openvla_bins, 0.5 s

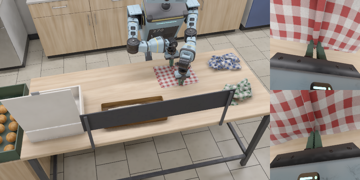R 300 -208 2112, 6 75 66, -98 16 -10, 2. L 351 -51 1955, 2 67 74, 98 -15 11, 11. Base. Camera 1386, -3 -70 -71

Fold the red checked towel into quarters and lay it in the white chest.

127 122 120 128 128 128 0 127 120 122 124 128 127 13 128 128 128
